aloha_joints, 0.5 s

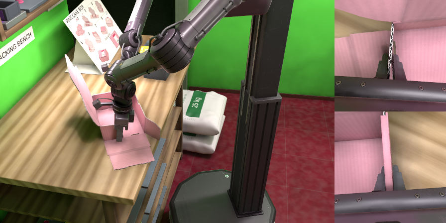R joints 48 31 -100 81 -22 -40 106, 472 -104 850, 43 6 -90, 16 -99 1, 9. L joints 54 25 -100 71 -47 -28 127, 459 114 846, 16 -1 -99, -3 -100 0, 9. Torso joints 946. Base. Camera 434 1208 1710, -11 -81 -57, -99 15 -2
[0.945, 0.432, -1.744, 1.244, -0.818, -0.490, 2.219, 0.08, 0.831, 0.547, -1.744, 1.406, -0.378, -0.706, 1.849, 0.09, 0.946, 0.000, 0.000, 0.000]

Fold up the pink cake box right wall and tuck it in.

[0.945, 0.426, -1.743, 1.232, -0.823, -0.482, 2.216, 0.09, 0.817, 0.522, -1.784, 1.347, -0.295, -0.672, 1.811, 0.07, 0.944, 0.000, 0.000, 0.000]
